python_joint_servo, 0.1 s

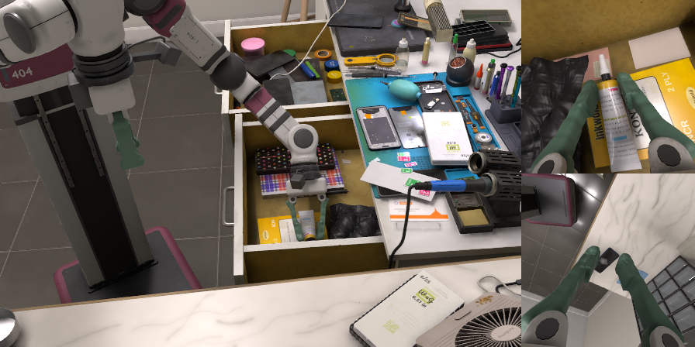R joints 110 3 11 -156 114 -56, 526 36 501, 0 0 -100, 99 -17 0, 24. L joints -2 33 52 -81 41 -92, 420 378 29, 64 -32 -69, -45 -89 0, 25. Torso joints 714. Camera 1134 -56 963, -68 31 -67, 48 88 -7
right.servo_j([1.918, 0.046, 0.184, -2.729, 1.986, -0.972])
right.gripper.move(0.024)
left.servo_j([-0.038, 0.574, 0.910, -1.409, 0.708, -1.605])
left.gripper.move(0.025)
torso.move(0.714)

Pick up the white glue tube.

right.servo_j([1.893, 0.046, 0.236, -2.727, 2.009, -0.955])
left.servo_j([-0.048, 0.586, 0.943, -1.426, 0.708, -1.569])
left.gripper.move(0.015)
